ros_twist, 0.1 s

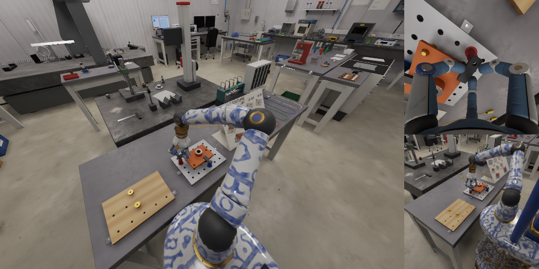R 455 -107 79, 3 11 -99, 99 12 4, 24, tips 0 -22 133, 19 12 131, -14 10 132. Base. Camera 5 99 685, 57 -45 -68, -62 -79 0

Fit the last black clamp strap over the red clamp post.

twist: {linear: {x: -0.002, y: 0.006, z: -0.031}, angular: {x: 0.00, y: 0.00, z: 0.00}}
gripper: {position: 0.009}
thumb: {thumb_x: 0.000, thumb_y: 0.000, thumb_z: 0.000}
index: {index_x: 0.000, index_y: 0.000, index_z: 0.000}
middle: {middle_x: 0.000, middle_y: 0.000, middle_z: 0.000}
cmd_vel: {linear: {x: 0.000, y: 0.000}, angular: {z: 0.00}}
